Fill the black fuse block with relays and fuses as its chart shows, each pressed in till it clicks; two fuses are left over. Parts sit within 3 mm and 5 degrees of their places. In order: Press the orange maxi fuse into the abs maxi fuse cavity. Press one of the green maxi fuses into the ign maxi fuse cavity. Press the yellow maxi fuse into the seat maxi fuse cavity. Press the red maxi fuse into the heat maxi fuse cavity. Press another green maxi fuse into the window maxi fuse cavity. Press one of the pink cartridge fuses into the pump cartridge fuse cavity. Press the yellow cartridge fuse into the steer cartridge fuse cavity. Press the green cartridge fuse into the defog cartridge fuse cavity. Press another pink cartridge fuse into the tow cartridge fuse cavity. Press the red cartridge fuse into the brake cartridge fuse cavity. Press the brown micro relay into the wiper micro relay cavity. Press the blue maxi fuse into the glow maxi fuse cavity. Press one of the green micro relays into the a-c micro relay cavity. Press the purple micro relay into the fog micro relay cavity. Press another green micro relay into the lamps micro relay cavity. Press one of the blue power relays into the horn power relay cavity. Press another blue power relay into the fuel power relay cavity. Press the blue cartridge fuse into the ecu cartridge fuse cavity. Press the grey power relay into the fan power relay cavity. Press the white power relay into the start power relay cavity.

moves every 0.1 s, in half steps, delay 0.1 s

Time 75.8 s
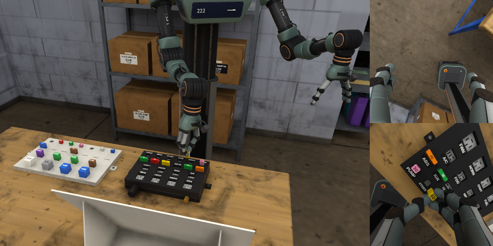C528 R506649473492599493428489431000t500491644i512512647m488501644e487589555 L644616517500600500403500475126t500575645i512426647m488426647e624583589

R506514500
R501504502
hold
hold
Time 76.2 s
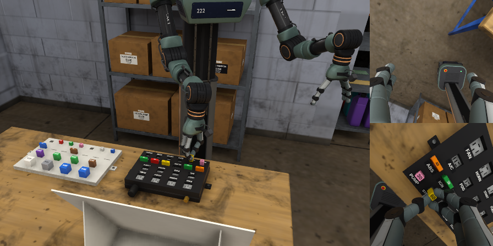C528 R508652473492599493428489431000t500491644i512512647m488501644e490588553 L644615517500600500403500475126t500575645i512426647m488426647e624583589

hold
hold
R496498501
R494498500
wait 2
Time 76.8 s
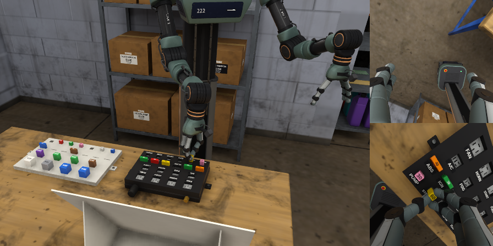C528 R507652473492599493428489431000t500491644i512512647m488501644e489588553 L644616517500600500403500475126t500575645i512426647m488426647e624583589

Ri500486494
hold
R499500502502502499500
R499504502502506499500
R499506502500506500500
R497504503
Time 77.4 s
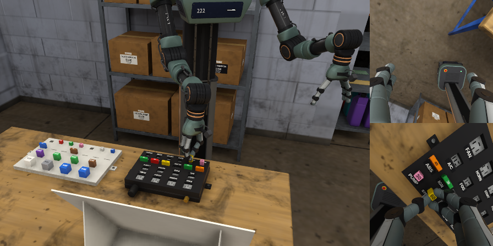C528 R507652473492599494427490433000t500491644i512512647m488501644e489588553 L644616517500600500403500475126t500575645i512426647m488426647e624583589

R497502503
R499502502
R499504502
hold
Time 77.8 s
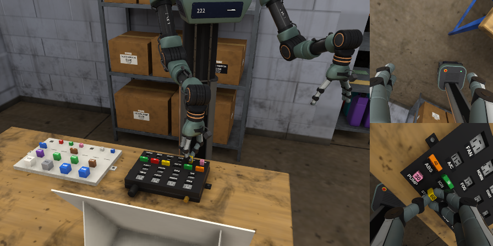C528 R507653473492599494426490433000t500491644i512511647m488501644e489588553 L644615517500600500403500475126t500575645i512426647m488426647e624583589

hold
hold
hold
R499500502t500515493i500481491m500492496
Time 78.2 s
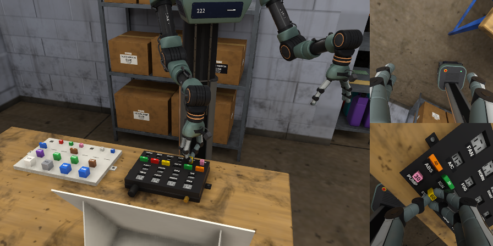C528 R507654473492599494426490433000t500491644i512511647m488501644e489588553 L644616517500600500403500475126t500575645i512426647m488426647e624583589

R501502502t500525486i500473485m500485491
R501504502t500526485i500472485m500485491
R499504502i500471484m500486492
R497510505
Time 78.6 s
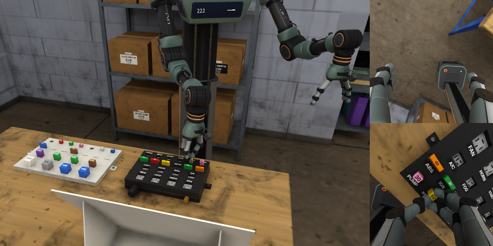C528 R507654473492599494426490433000t500492644i512512647m488497642e489588553 L644616517500600500403500475126t500575645i512426647m488426647e624583589

R495518506
R494522508i500470484
R494526508
R494526508t500526483i500473487
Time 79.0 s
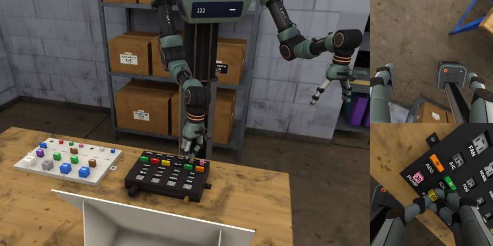C528 R507655473492599492426489434000t500493644i512512646m488496642e489588553 L644615517500600500403500475126t500575645i512426647m488426647e624583589

hold
hold
hold
R495510504t500519489i500479491m500491495
R494500502t500507497i500492498m500497498
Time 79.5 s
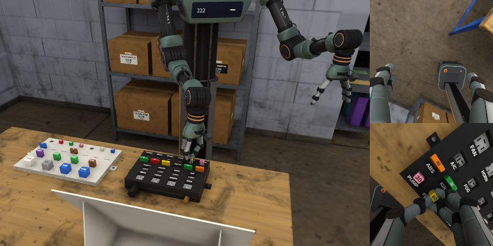C528 R508656473492599492426489434000t500494643i512513647m488497642e489588553 L644616517500600500403500475126t500575645i512426647m488426647e624583589

R496496501t500499500i500501500m500501500
R494492502t500498500i500502500m500502500
R489480505t500498499i500503499m500503500
R480466508t500497499i500503499m500504500
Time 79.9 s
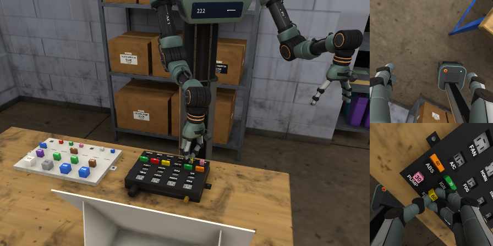C528 R507655473492599494426490433000t500491644i512515647m488498642e489588553 L644616516500600500403500475126t500575645i512426647m488426647e624583589

R451464517t500492501i500507500m500516503
R422470524t500491502i500504500m500518504
R404484529500498500500t500492502m500515503
R395492532500496500500m500509502
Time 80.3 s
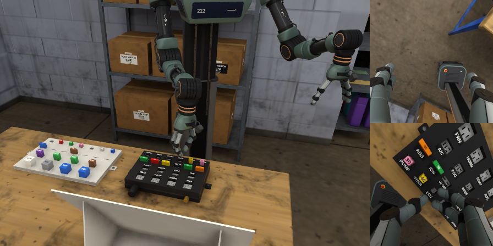C528 R497648476492599493426489433014t500484644i512520647m488511644e482591557 L644616517500600500403500475126t500575645i512426647m488426647e624583589

R395496532
R397498531500496500500
R395500532500496500500
R395500532500496500500
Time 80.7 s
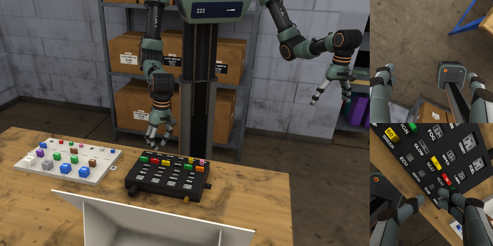C528 R475647482492599493428489431023t500480645i512520646m488519646e461593564 L644615517500600500403500475126t500575645i512426647m488426647e624583589

R393498534500496500500
R395498534500496500500
R395498532500496500500
R397498531500496500500t500499500
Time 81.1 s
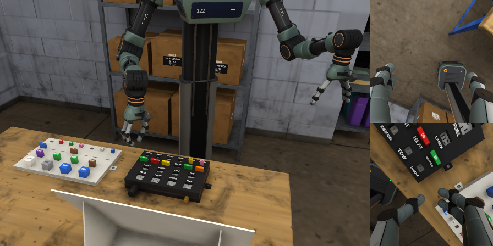C528 R452647489492599493430489429023t500480645i512520646m488519646e437586571 L644615517500600500403500475126t500575645i512426647m488426647e624583589

R395498532500496500500
R395498534500496500500
R399498533500496500500
R397498533500496500500
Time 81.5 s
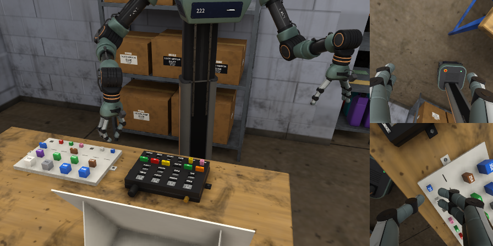C528 R429647496492599492432489427024t500479645i512520646m488519646e416571576 L644615517500600500403500475126t500575645i512426647m488426647e624583589

R397498533
R399498533500496500500
R395500532
R399504531
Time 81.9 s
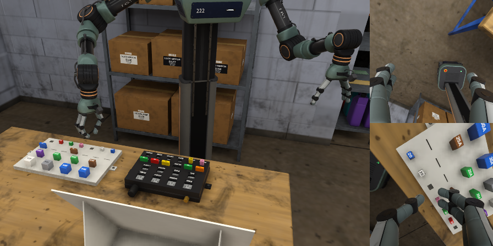C528 R406647502492599492435489425024t500479645i512520646m488519646e402552577 L644615517500600500403500475126t500575645i512426647m488426647e624583589

R413520529498500501500
R430536523
R459540517
R484534509
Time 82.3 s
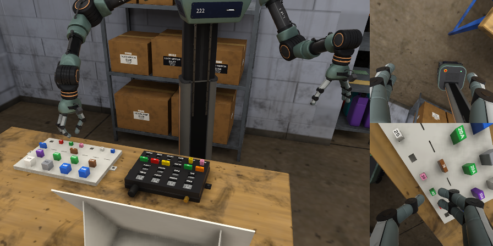C528 R387652508493599492435489425024t500479645i512520646m488519646e400548577 L644615517500600500403500475126t500575645i512426647m488426647e624583589

R497520505
hold
hold
hold
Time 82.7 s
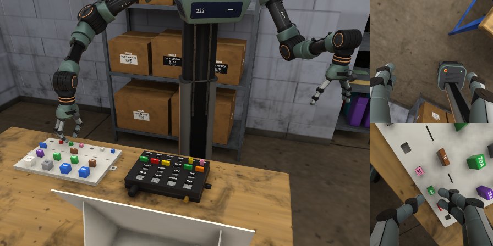C528 R384657509493599492435489425024t500479645i512520646m488519646e403554578 L644615517500600500403500475126t500575645i512426647m488426647e624583589

hold
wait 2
R503496503
hold
hold
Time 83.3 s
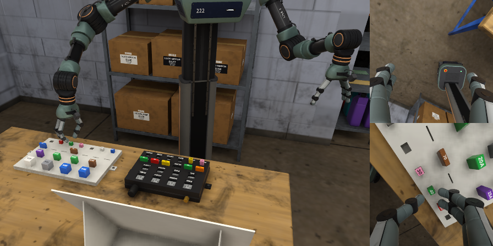C528 R385657509492599492435489425024t500479645i512520646m488519646e403554578 L644615517500600500403500475126t500575645i512426647m488426647e624583589

hold
R501512502t500504500i500495500m500496500
R501526502
R502524501t500504500i500495500m500496500
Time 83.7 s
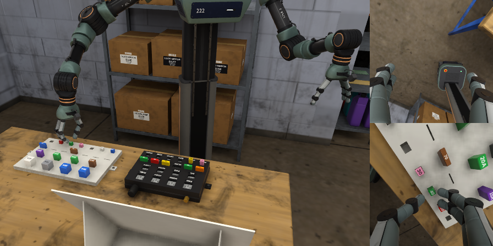C528 R385659509493599492435489425020t500481645i512518647m488518646e404555578 L644615517500600500403500475126t500575645i512426647m488426647e624583589

R502510501t500504500i500495500m500496500
R501502502t500504500i500495500m500496500
Rt500504500i500495500m500496500
Rt500504500i500495500m500496500
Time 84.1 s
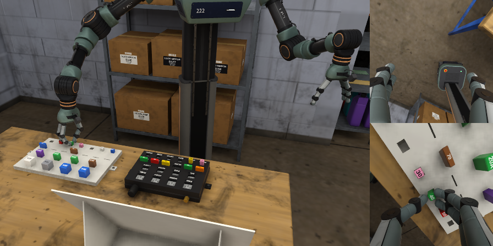C528 R385662509492599492435489425010t500486645i512512647m488513646e406560578 L644615517500600500403500475126t500575645i512426647m488426647e624583589

Rt500504500i500499500m500496500
Rt500499500m500496500
Ri500500499m500496500
R501492504m500496500
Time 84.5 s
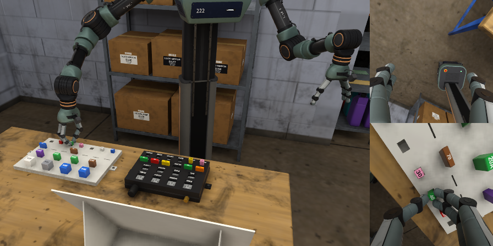C528 R385662509492599492435489425006t500487645i512512647m488509646e406560578 L644615517500600500403500475126t500575645i512426647m488426647e624583589

R501484504t500503499i500497499m500499500
R501474502t500508497i500494498m500497498
R501468502t500511496i500491497m500495497
R502478501t500511496i500490496m500494497
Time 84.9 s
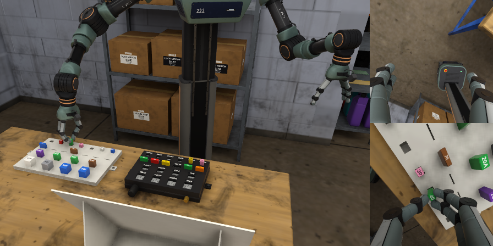C528 R385658509492599491435489425002t500489645i512511647m488505645e404556578 L644615517500600500403500475126t500575645i512426647m488426647e624583589

Ri500488495
Ri500487495
hold
R501494504
R507476502
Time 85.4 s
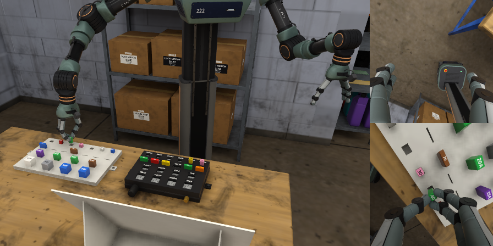C528 R385656509492599492435489425000t500490644i512511647m488502644e403553578 L644615517500600500403500475126t500575645i512426647m488426647e624583589

R520458496
R550450487
R580454480502500499500
R597468475502502499500
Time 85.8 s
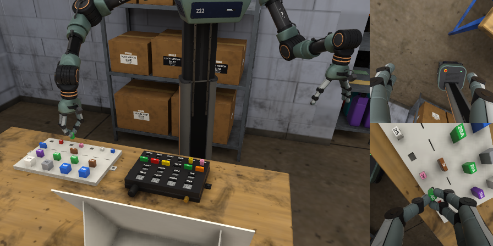C528 R390649507492599491435488425000t500490644i512511647m488502644e399545577 L644615517500600500403500475126t500575645i512426647m488426647e624583589

R602484471
R606494470500502500500
R604496471500502500500
R608498470501502498500
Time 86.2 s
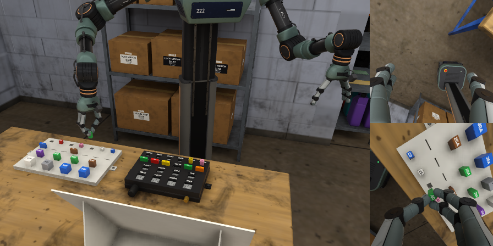C528 R411645501492599493434489426000t500490644i512511647m488502644e403554577 L644615517500600500403500475126t500575645i512426647m488426647e624583589

R604498471502502499500
R604498471500502500500i500486494m500499499
R606498470500502500500
R602498471500502500500
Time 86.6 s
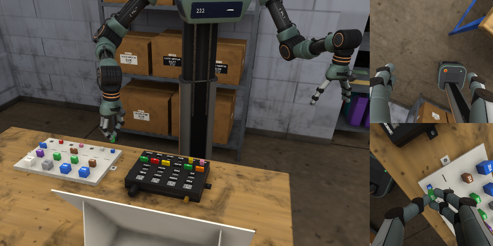C528 R435645494493600493433490427000t500490644i512511647m488502644e420575574 L644615517500600500403500475126t500575645i512426647m488426647e624583589

R606498470500502500500
R604498471500502500500
R606500470500502500500
R606500470500502500500
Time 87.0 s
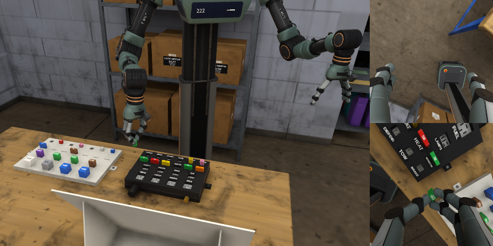C528 R457645487493600494431491428000t500490644i512511647m488503644e443588568 L644615517500600500403500475126t500575645i512426647m488426647e624583589

R603500473
R592508474
R581518478500500500500
R552524486
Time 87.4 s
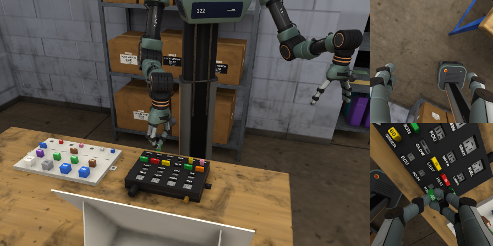C528 R480647480493600494431491428000t500490644i512511647m488503644e466592561 L644616517500600500403500475126t500575645i512426647m488426647e624583589

R525524494
R506514500
R501504502
hold
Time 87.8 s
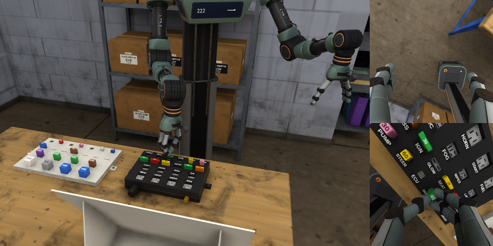C528 R487651478492600495431491428000t500490644i512511647m488503644e474592559 L644616517500600500403500475126t500575645i512426647m488426647e624583589

hold
hold
hold
R496498501t500508497i500485493m500499500
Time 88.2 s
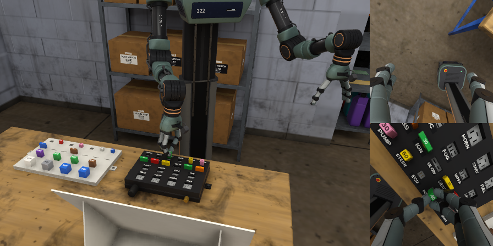C528 R488652478493600494431491428000t500490644i512511647m488503644e474592559 L644616517500600500403500475126t500575645i512426647m488426647e624583589

hold
R496500501
hold
hold
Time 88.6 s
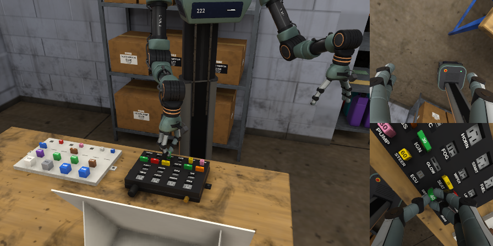C528 R487652478493600494431491428000t500490645i512511647m488503644e473592559 L644615517500600500403500475126t500575645i512426647m488426647e624583589

hold
R499500502500506500500
R499502502502508499500
R499504502502506499500
hold
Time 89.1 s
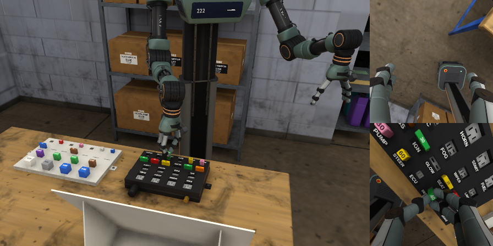C528 R487652478493600495429491431000t500490645i512511647m488503644e473592559 L644615517500600500403500475126t500575645i512426647m488426647e624583589

R499504502
R499504502
hold
hold
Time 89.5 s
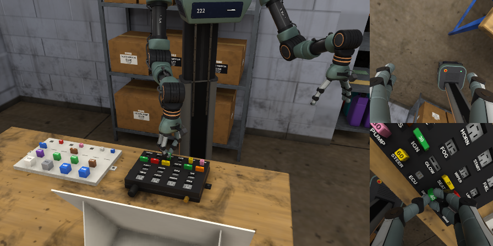C528 R487653478492600496428492431000t500490645i512511647m488503644e474592558 L644616517500600500403500475126t500575645i512426647m488426647e624583589

R499500502t500511495i500483492m500497499
R501502502t500520489i500476487m500490495
R501504502t500526484i500471483m500485492
R499506502t500526484i500470483m500487493
R497510503t500525485m500486492
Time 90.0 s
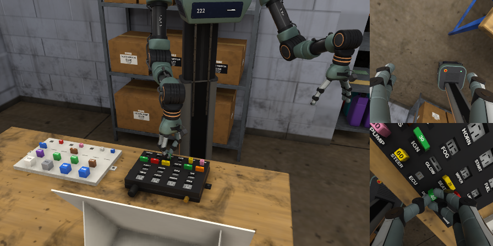C528 R487654478492600496428492431000t500492644i512511646m488499643e474592558 L644616517500600500403500475126t500575645i512426647m488426647e624583589

R495516506
R496522507t500524486
R494526508
Rt500526484i500474487
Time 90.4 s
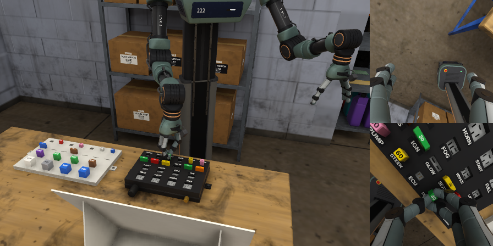C528 R487655478493600494428491431000t500492643i512511646m488496642e474592558 L644615517500600500403500475126t500575645i512426647m488426647e624583589

hold
hold
R495510504t500513494i500486495m500494497
R497498503t500499500i500499500m500499500
R496496501t500498500i500501500m500501500
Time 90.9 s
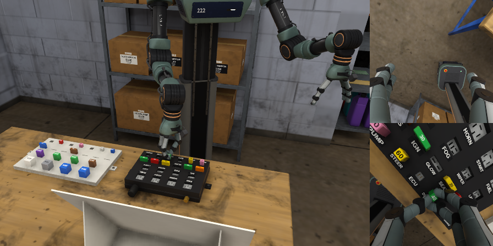C528 R487655478493600494428491431000t500493643i512512647m488497642e474592558 L644616517500600500403500475126t500575645i512426647m488426647e624583589

R494492502t500498500i500502500m500503500
R489478505t500498500i500503500m500504500
R480464508t500493500i500507499m500514502
R449464518500498500500t500491501m500517503
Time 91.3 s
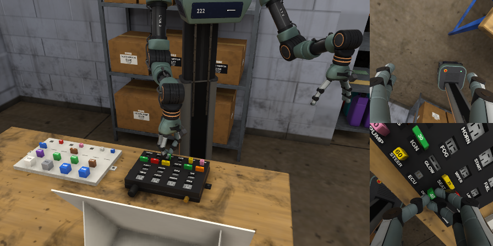C528 R486653478493600496428492431001t500489644i512515647m488499642e473592559 L644616516500600500403500475126t500575645i512426647m488426647e624583589

R418472527i500504500m500516503
R401486532500498500500t500496501m500511502
R393494532498496501500t500498501m500506502
R390498535498496501500
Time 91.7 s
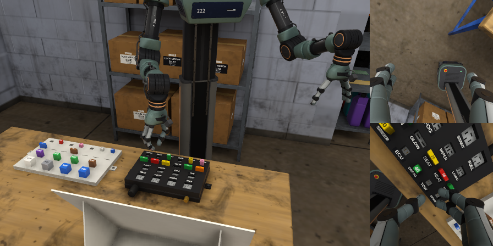C528 R471647483492600495429491430021t500480645i512520646m488516645e458592564 L644615517500600500403500475126t500575645i512426647m488426647e624583589

R394498536500496500500m500502501
R395498534500496500500
R395498534498496501500
R395498534498496501500
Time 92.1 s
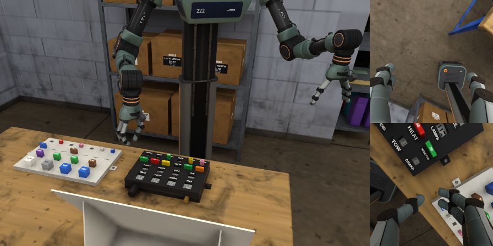C528 R447647490492600494431490428024t500479645i512520647m488520647e433584571 L644615517500600500403500475126t500575645i512426647m488426647e624583589

R391498535498496501500
R393498534498496499500
R394498536499496498500
R398500535500496500500
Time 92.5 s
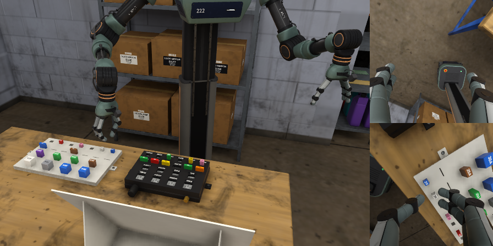C528 R424647497492599492433489426024t500479645i512520647m488520647e412567577 L644615517500600500403500475126t500575645i512426647m488426647e624583589

R399504533
R407520530
R426536524
R455540518
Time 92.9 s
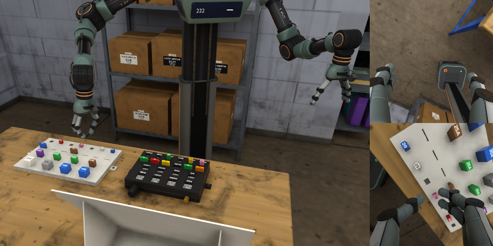C528 R402649504492599492435489425024t500479645i512520647m488520647e402552577 L644615517500600500403500475126t500575645i512426647m488426647e624583589

R480534510
R495520504
hold
hold
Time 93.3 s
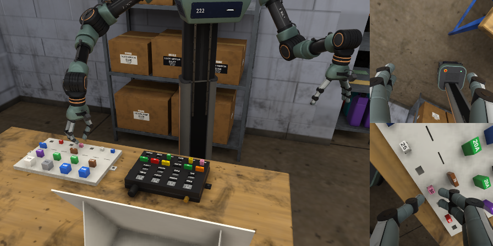C528 R396657506493599492435489425024t500479645i512520647m488520647e405558579 L644615517500600500403500475126t500575645i512426647m488426647e624583589

hold
hold
hold
R503496503
hold
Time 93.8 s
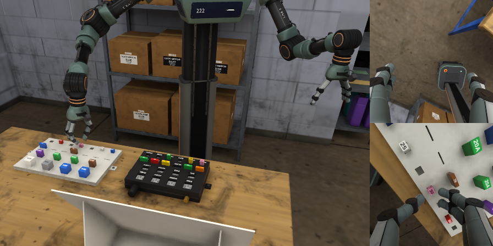C528 R396657506492599492435489425024t500479645i512520647m488520647e405558579 L644615517500600500403500475126t500575645i512426647m488426647e624583589

hold
hold
R501514502t500505500i500495500m500495500
R501528502
R501522504t500505500i500495500m500495500
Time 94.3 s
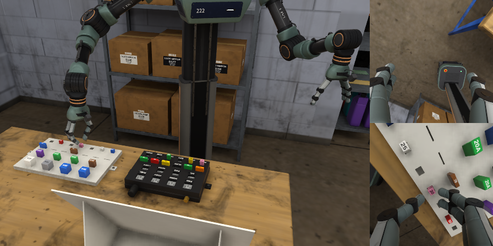C528 R396658506492599492435489425022t500480645i512519647m488519647e406559579 L644615517500600500403500475126t500575645i512426647m488426647e624583589

R501510502t500505500i500495500m500495500
Rt500505500i500495500m500495500
Rt500505500i500495500m500495500
R501498504t500505500i500495500m500495500
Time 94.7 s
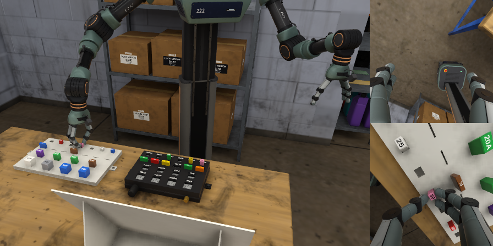C528 R396662506493599492435489425009t500487645i512513647m488513647e409563579 L644615517500600500403500475126t500575645i512426647m488426647e624583589

Rt500499500i500499500m500495500
Rt500499500i500500499m500495500
R501498502t500504498i500495498m500498499
R501492502t500509497i500492497m500496498
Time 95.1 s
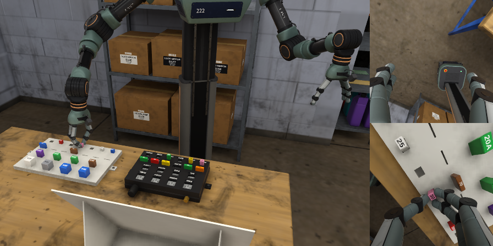C528 R396662506492599492435489425005t500488646i512513647m488507647e408563579 L644615517500600500403500475126t500575645i512426647m488426647e624583589

R501484502t500513495i500489496m500494496
R501472502t500512495i500488496
R501468502i500487495
R501478502t500506497i500488495m500501500
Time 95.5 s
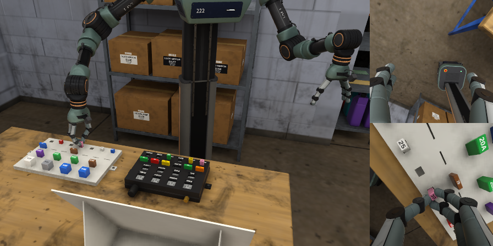C528 R396659506492599492435489425000t500492645i512513647m488502644e406560579 L644615517500600500403500475126t500575645i512426647m488426647e624583589

Rt500505498i500488496m500500501
hold
Rm500499500
R503494503
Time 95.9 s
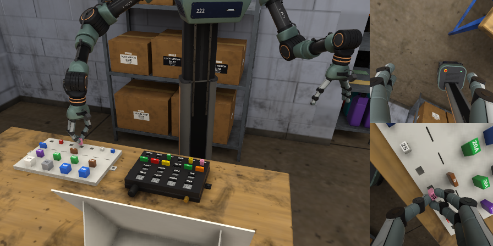C528 R396656506492599492435489425000t500491645i512513648m488503645e405557579 L644615517500600500403500475126t500575645i512426647m488426647e624583589

R509476502
R522458496
R550450487
R580454480500502500500
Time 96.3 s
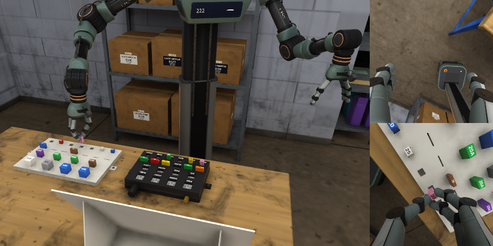C528 R398652505492599492435489425000t500491645i512512648m488502644e402552578 L644615517500600500403500475126t500575645i512426647m488426647e624583589

R596470473
R605486468500504500500
R605494468
R608496470500502500500
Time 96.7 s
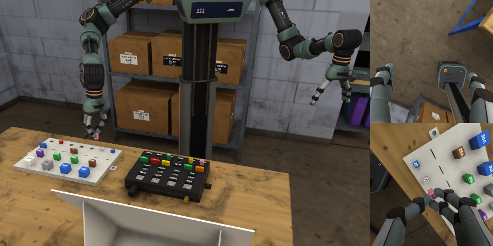C528 R417646499492599492433489426000t500491645i512512648m488502644e407560577 L644615517500600500403500475126t500575645i512426647m488426647e624583589

R608498470500502500500
R608498470500504500500
R604498471
R604498471498502501500
